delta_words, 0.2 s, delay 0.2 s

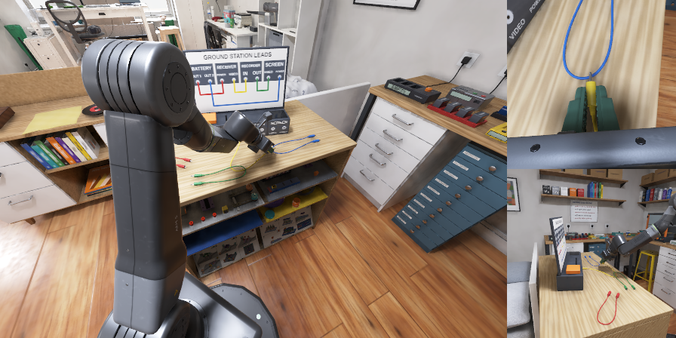R 67 495 614, 50 76 41, 64 -1 -77, 10. Base. Head -60 45. Camera 540, 0 71 71, 100 0 0

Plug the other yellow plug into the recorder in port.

R left 29 up 4 away 33 tipnear 1 ccw 24 tipleft 1 close 10 B500500500
